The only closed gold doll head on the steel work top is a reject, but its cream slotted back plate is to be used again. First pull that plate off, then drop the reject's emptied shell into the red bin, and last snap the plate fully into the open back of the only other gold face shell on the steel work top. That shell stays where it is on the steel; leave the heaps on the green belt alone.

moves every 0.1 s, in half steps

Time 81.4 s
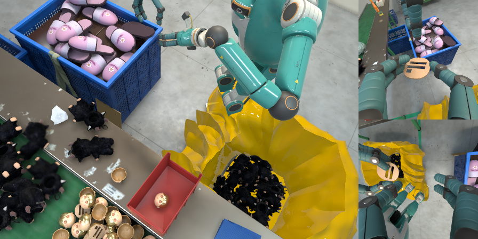C561 R488685462514595472421528554060t500461645i512538647m488538646e517641543 L507691446437556554575525562041t500530646i512476646m488467647e598684371

Lt500498499i500497500m500506499
Li500496500m500505499
L496500505500498500500t500499500
R497500507 L486498497501494502500m500504499
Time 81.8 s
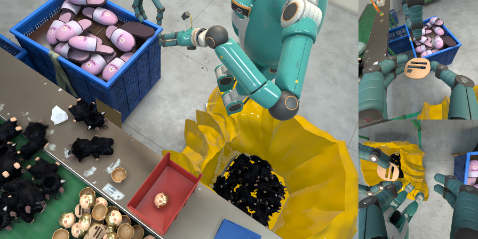C561 R488685462514595472421528554060t500461645i512538647m488538646e517641543 L506691446436556553574525563044t500531646i512472646m488467647e598684371

L474496486502490503500t500496499i500501500m500507499
L459494474503484505500t500492499i500503500m500508499
L447494463504478507500t500491498m500509498
L439494449505472508500t500493499m500508499
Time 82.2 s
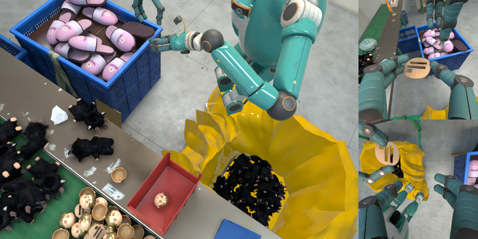C561 R488685462514595472421528554060t500461645i512538647m488538646e517641543 L497690438427551546563525573042t500530646i512475646m488468647e597686372

L434494438507468510500t500495499m500507499
L433496434508464512500t500497499i500499500m500506499
L436498430507464510500i500498500m500505499
L441500426507466510500t500498499i500497500
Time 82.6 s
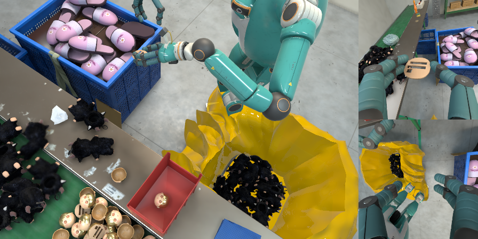C561 R488685462514595472421528554060t500461645i512538647m488538646e517641543 L482689422414543527540525588043t500531645i512474646m488467647e595690374

L444502424507464510500t500498500
L450508423507464510500
L455510419507464510500t500494499i500502500m500508499
L460514416505464508500t500491498i500504499m500509498e489530519
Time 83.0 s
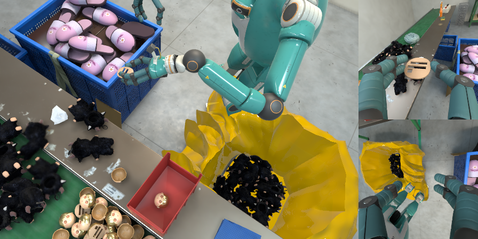C561 R488685462514595472421528554060t500461645i512538647m488538646e517641543 L471691403407535506514521597043t500531646i512473646m488468647e592697378

L464518419505464508500e487528520
L467522416505464508500t500494499i500501500m500507499
L473528415504464507500t500496499i500499501m500506499
L478536414503464508500t500497499i500498501m500505499
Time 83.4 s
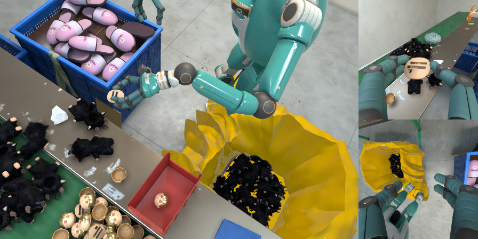C561 R488685462514595472421527554060t500461645i512538647m488538646e517641543 L465696382406530482486517598042t500530645i512474646m488467647e589704383

L482540414503464508500t500498500i500498501
L488548415502464506500e482534535
L492552417500464504500t500498500i500498500m500504500e481530536
L497560421500464504500e478532540
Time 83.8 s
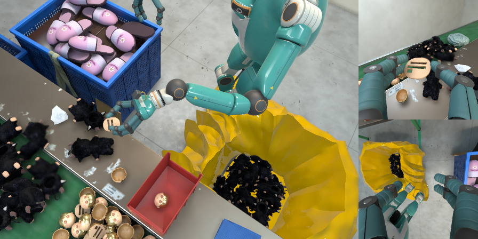C561 R488685462514595472421528554060t500461645i512538647m488538646e517641543 L462706362413526458460514591044t500531646i512473646m488467647e585711390

L500566426499466503500e478530543
L503576434497470502500i500499500e476528544
L502580441494472499500e473522543
L503590453495476496500m500505499e472516542
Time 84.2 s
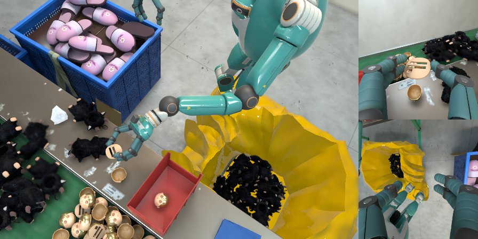C561 R488685462514595472421528554060t500461645i512538647m488538646e517641543 L463723346424525439441515579045t500531646i512472646m488467647e580717399

L502590463495482496500t500497499i500501500
L498582475497490495500t500496499m500506499
L494570487498496494500
L491550494t500495499i500501500
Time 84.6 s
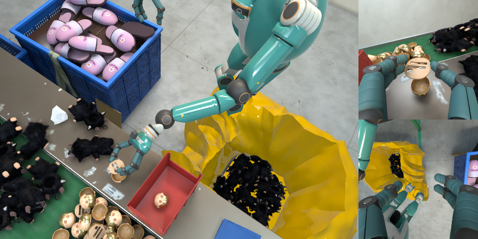C561 R488685462514595472421527554060t500461645i512538647m488538646e517641543 L463741340429526434436518575044t500531646i512472646m488468647e574717406

L492532498500500496500t500496499m500505499
L496514500
hold
L498498504500500500500t500497500i500499500m500504499
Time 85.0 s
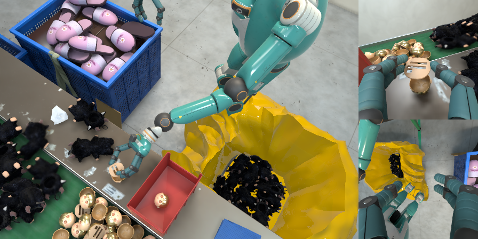C561 R488685462514595472421528554060t500461645i512538647m488538646e517641543 L463744339430527434437519575043t500531645i512473646m488468647e571716407

hold
L498498504
hold
L498506504
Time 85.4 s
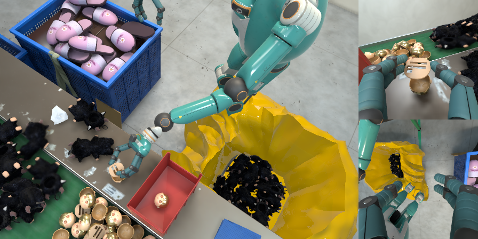C561 R488685462514595472421528554060t500461645i512538647m488538646e517641543 L463744339430527434437519575044t500531646i512472646m488467647e571716407

L498516504t500498499
L499524506500502500500
L500530504
L500530504t500495499i500501500m500506499
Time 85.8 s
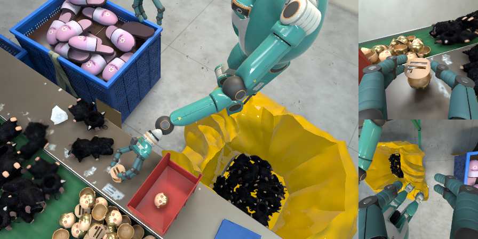C561 R489685462514595472421528554060t500461645i512538647m488538646e517641543 L463750339429527435437518576044t500532645i512472646m488468646e570716409

L499526506499502498500t500491498i500504499m500509498
L500522504t500489498i500506499m500511498
L498514504t500491498i500504499m500510498
L496506505t500494499i500501500m500508499
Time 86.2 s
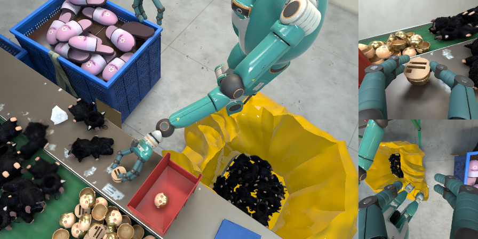C561 R489685462514595472421528554060t500461645i512538647m488538646e517641543 L463754339429527435438519576040t500530645i512477645m488467646e568715410

Lt500496499i500498500m500507499
Lt500497500i500497501m500506500
Lt500498500i500496501m500505500
hold
Lt500498499
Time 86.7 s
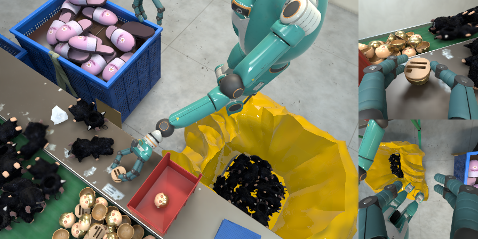C561 R488685462514595472421528554060t500461645i512538647m488538646e517641543 L463754339429527435438519576043t500531646i512473646m488467647e568714410

Li500498500m500504499
L499496503
Lt500498500
Lt500495500i500502500m500507499
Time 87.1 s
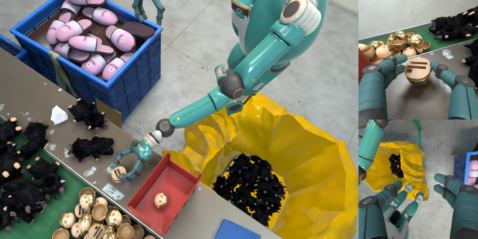C561 R488685462514595472421528554060t500461645i512538647m488538646e517641543 L463754339429527435438519576045t500531646i512471646m488468647e568715410

Lt500492498i500505499m500509498
Lt500490498i500506499m500511498
L498500504t500494499i500502500m500507499
L498502504t500496499i500498500m500506499
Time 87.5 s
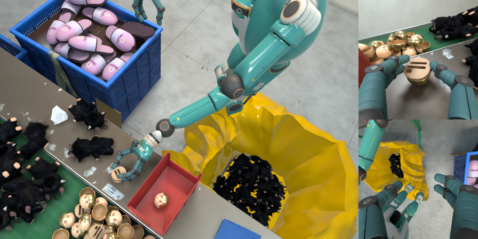C561 R489685462514595472421528554060t500461645i512538647m488538646e517641543 L463754339429527435438519576041t500530645i512476646m488467647e568715410

L497506502t500497499m500505499
L497506502t500498499i500497500
L498506504t500498500
Lt500497500
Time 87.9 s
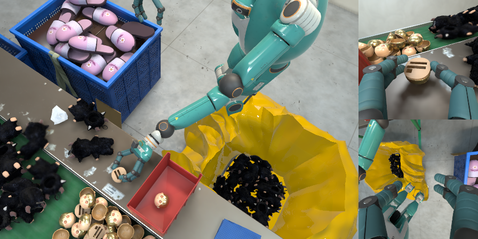C561 R489684462514595472421527554060t500461645i512538647m488538646e517641543 L463756338429527435438519576044t500531645i512473646m488467647e566713410

Lt500494499i500501500m500508499
Li500502500
Lt500495499i500501500m500507499
Lt500497499i500499500m500505499
L499502503t500498500
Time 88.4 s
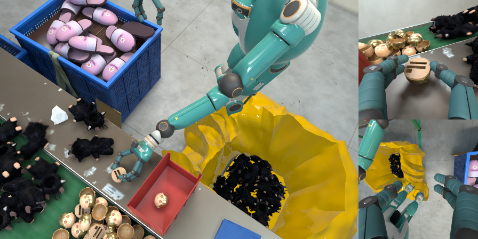C561 R489685462514595472421528554060t500461645i512538647m488538646e517641543 L463756338429527435438519576042t500530645i512474646m488467647e566713410

L499506506i500498501e495502510
Le494502513
L500506507
hold
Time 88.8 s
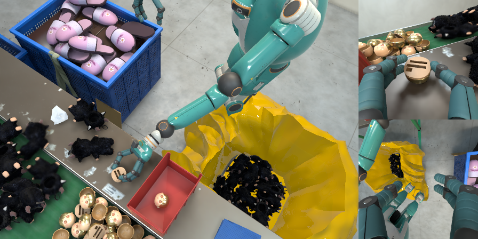C561 R489685462514595472421528554060t500461645i512538647m488538646e517641543 L463756339429527435438519576044t500531646i512472647m488467647e565713411

hold
Lt500499500m500502500
Lt500499500m500500501
Lt500502500i500498500m500498500
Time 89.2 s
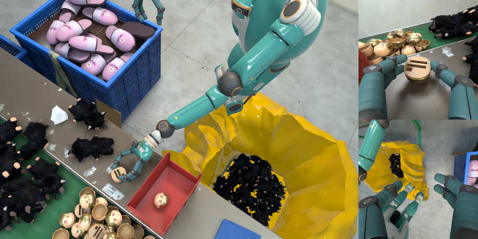C561 R489685462514595472421528554060t500461645i512538647m488538646e517641543 L463756339429527435438519576045t500532646i512472647m488467647e565713411

Lt500503500i500497500m500497500
Lt500504500i500495500m500496499
L498498504500502500500t500507500i500492500m500495500
Lt500505500m500498500
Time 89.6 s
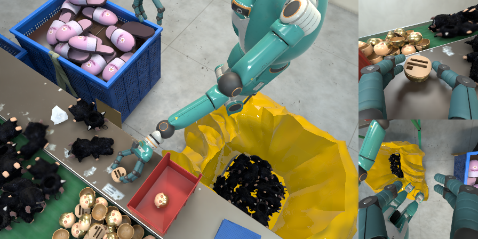C561 R489684462514595472421527554060t500461645i512538647m488538646e517641543 L464757339429527435438519576054t500536646i512467647m488462647e566714411

hold
hold
hold
L495494503499498498500
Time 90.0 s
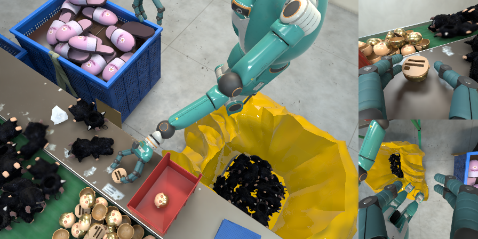C561 R489684462514595472421527554060t500461645i512538647m488538646e517641543 L464757339428527436438519577059t500539646i512463647m488462647e566714411

L495488503498498494500
L498478501498498489500
L502474499499500484500e509514511
L499476503500502481500t500497500i500502500m500502500e507508503
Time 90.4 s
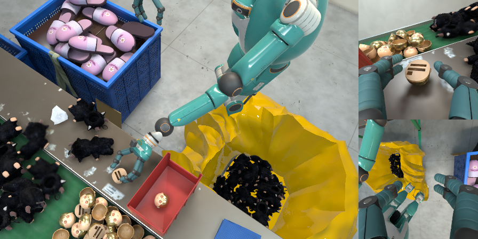C561 R489685462514595472421528554060t500461645i512538647m488538646e516641543 L464753338431532435439523576059t500539646i512463647m488462647e566715413

L499484506499502484500t500492498i500506499m500506499e505500497
L499492506500502488500t500496499i500503499m500503499
Lt500502500i500499500m500499500
Lm500498501
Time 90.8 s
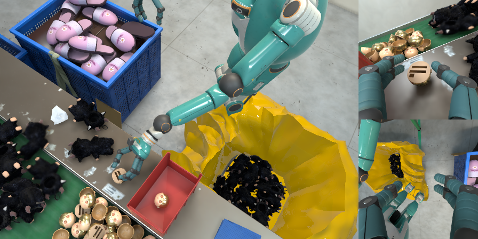C561 R488685462514595472421528554060t500461645i512538647m488538646e517641543 L464751338433538436442528577052t500535645i512466646m488465646e567715412

hold
Lt500501500
L498498504
hold
Lt500492500i500508500m500509499
Lt500488500i500512500m500512499
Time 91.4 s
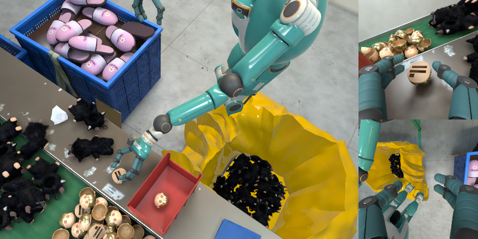C561 R488685462514595472421528554060t500461645i512538647m488538646e517641543 L464751338433538436442528577049t500534646i512468647m488468647e567715412

Lt500488500i500512500m500512500
Lt500488500i500512500m500512500
Lt500490497i500508498m500508498
Lt500498500i500502500m500503500
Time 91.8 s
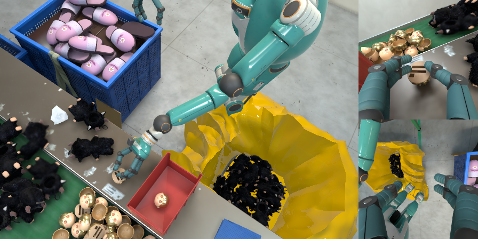C561 R488685462514595472421528554060t500461645i512538647m488538646e517641543 L464751338433538436442528577021t500519644i512481646m488481646e567715412

Lt500493498i500505499m500505499
Lt500479491i500516494m500516494
Lt500496499i500503499m500504499
Lt500488495i500511496m500511496
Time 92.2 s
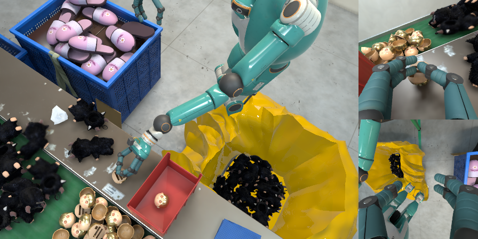C561 R488685462514595472421528554060t500461645i512538647m488538646e517641543 L464751338433538436442528577002t500509641i512489643m488489643e567715412

L499500503t500512506i500492504m500492504
Lt500511505
L499500503
L499500503
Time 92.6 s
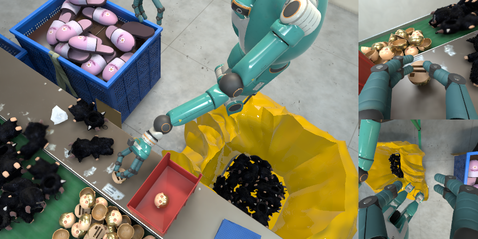C561 R488685462514595472421528554060t500461645i512538647m488538646e517641543 L464752338433538436442528577018t500518645i512483646m488483647e567715412

L499500503
L499500503
L499500503
hold
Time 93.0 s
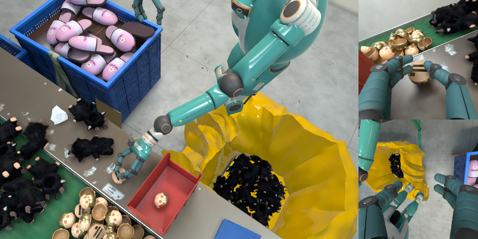C561 R488685462514595472421528554060t500461645i512538647m488538646e517641543 L464752338433538436442528577019t500519646i512482647m488482647e567715412

L498500504
L498500504
L498500504
L498500504
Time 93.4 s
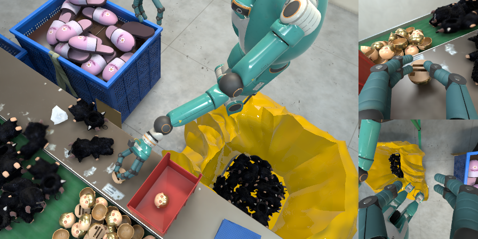C561 R488685462514595472421528554060t500461645i512538647m488538646e517641543 L464753338433538436442528577019t500519646i512482647m488482647e567715412

L498502504
L498504504
L499504506
L499504506
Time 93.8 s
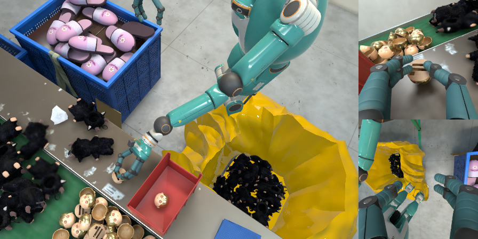C561 R488685462514595472421528554060t500461645i512538647m488538646e517641543 L464753338433537436442528577019t500519646i512482647m488482647e566714412

L499506506
L499508506t500501500
hold
L500508504t500502500
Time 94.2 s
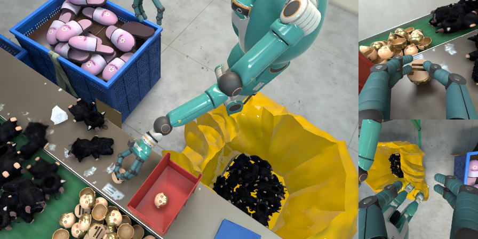C561 R488685462514595472421528554060t500461645i512538647m488538646e517641543 L464753338433537436442528577019t500518645i512482647m488481647e566714412

hold
Lt500503501
Lm500502499
hold
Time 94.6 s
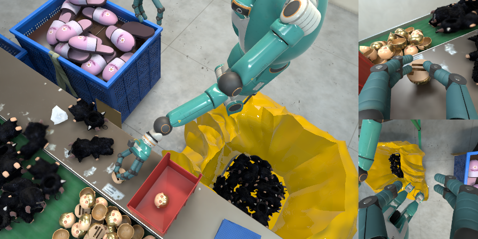C561 R488685462514595472421528554060t500461645i512538647m488538646e517641543 L464753338433537436442528577019t500518645i512482647m488481647e566714412

Lt500504501
hold
hold
L502510506m500502500
L503512505t500504502
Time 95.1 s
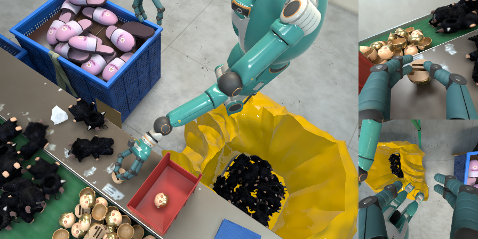C561 R488685462514595472421528554060t500461645i512538647m488538646e517641543 L464753338433537436442528577019t500518645i512482647m488482646e566714412

L504512507
L504514507m500502500
hold
L502516506t500505501
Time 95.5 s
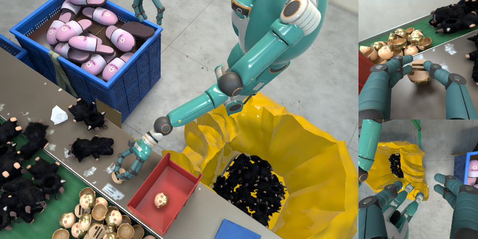C561 R488685462514595472421528554060t500461645i512538647m488538646e517641543 L464753338433536436442528576019t500518646i512482647m488482647e566714412

R498500504
L504516507
hold
hold
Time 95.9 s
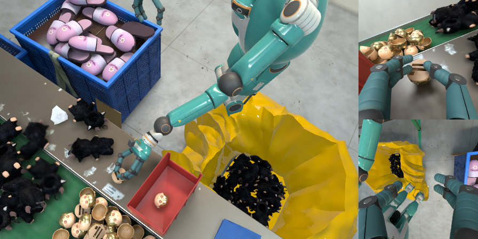C561 R488685462514595472421528554060t500461645i512538647m488538646e517641543 L464753338433536436442528576019t500518645i512482647m488482647e566714412

L503510505
L503504505t500506502
L500500504m500502499
L499494503t500509501i500496500m500498499
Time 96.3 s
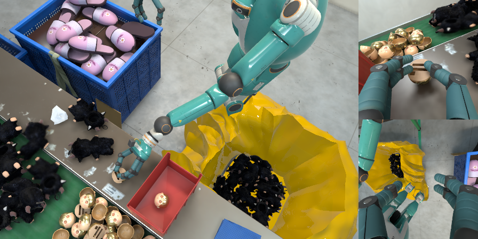C561 R489685462514595472421528554060t500461645i512538647m488538646e517641543 L464753338433537436442528577021t500521646i512482647m488483646e567715412

L499492503t500518500i500487500m500487500
L499492503t500522498i500481500m500478500
L498494504501498502500t500512499m500482501
L498496504t500503499m500490500
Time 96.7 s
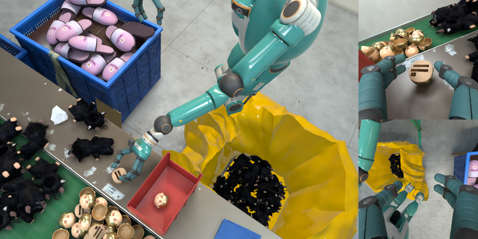C561 R489684462513595472421527554060t500461645i512538647m488538646e517641543 L464752338433538436442527576058t500541645i512466647m488465647e567715412

L498498504501498502500t500498500
L498498504502498503500t500498500
L498498504505498504500
L498498504505496504500
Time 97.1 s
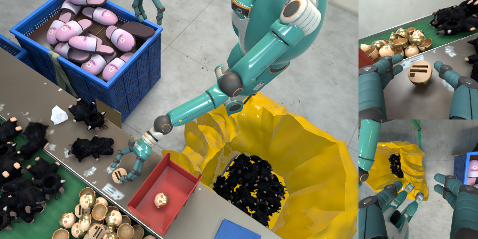C561 R488684462513595472421527554060t500461645i512538647m488538646e517641543 L464752338433538436440524576059t500539645i512463647m488462647e567715412

L498498504502496503500
L499500506502498503500
L499498506505498504500
L499498506505496504500
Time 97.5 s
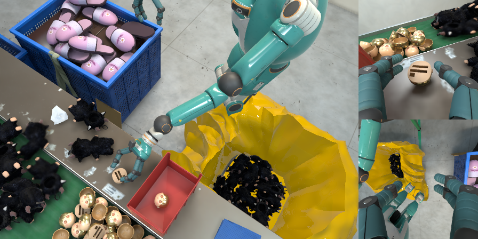C561 R488684462514595472421527554060t500461645i512538647m488538646e517641543 L464752338434538435437520576059t500539645i512463647m488462647e566715413

hold
L498498504501498502500
hold
hold
